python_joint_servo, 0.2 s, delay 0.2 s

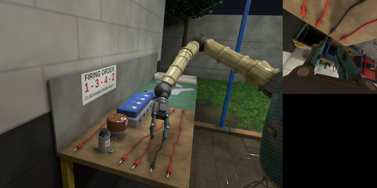R joints 121 45 44 122 -24 -22 98, 609 -27 125, -2 77 -64, -99 -12 -12, 40. Torso joints 586. Camera 597 643 520, 14 -94 -31, -99 -16 5
arm.servo_j([2.115, 0.786, 0.761, 2.136, -0.411, -0.391, 1.706])
arm.gripper.move(0.040)
torso.move(0.586)

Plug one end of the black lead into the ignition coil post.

arm.servo_j([1.943, 0.776, 0.833, 2.166, -0.303, -0.115, 1.755])
